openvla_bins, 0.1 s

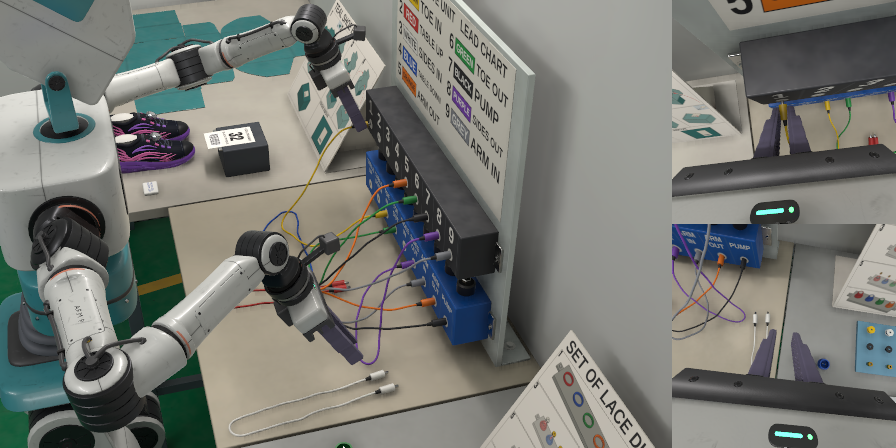R 23 200 1474, 50 62 61, 26 56 -78, 26. L 49 -218 1962, 40 68 61, 26 56 -79, 12. Base. Camera 2047, -2 -81 -58

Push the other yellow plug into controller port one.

128 128 128 128 128 128 52 131 127 129 127 129 127 0 128 128 128
